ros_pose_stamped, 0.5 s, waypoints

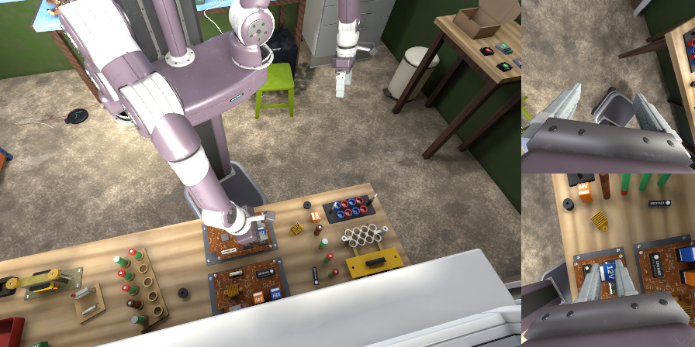R 468 -61 91, 15 40 -90, 93 -37 -1, 27. L 204 505 172, 30 -4 -95, 47 -86 18, 94. Base. Camera 678 -199 852, -43 29 -86, 57 82 -1
right_pose: {position: {x: 0.4679, y: -0.0614, z: 0.0913}, orientation: {x: -0.809, y: -0.545, z: -0.181, w: 0.127}}
right_gripper: {position: 0.0267}
left_pose: {position: {x: 0.2035, y: 0.5054, z: 0.1722}, orientation: {x: 0.955, y: 0.254, z: 0.139, w: 0.059}}
left_gripper: {position: 0.0940}
base: {forward: 0.0000, left: 0.0000, turn_left: 0.000}

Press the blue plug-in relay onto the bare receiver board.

right_pose: {position: {x: 0.4681, y: -0.0608, z: 0.0778}, orientation: {x: -0.806, y: -0.548, z: -0.183, w: 0.126}}
right_gripper: {position: 0.0000}
left_pose: {position: {x: 0.2032, y: 0.5052, z: 0.1722}, orientation: {x: 0.955, y: 0.254, z: 0.139, w: 0.059}}
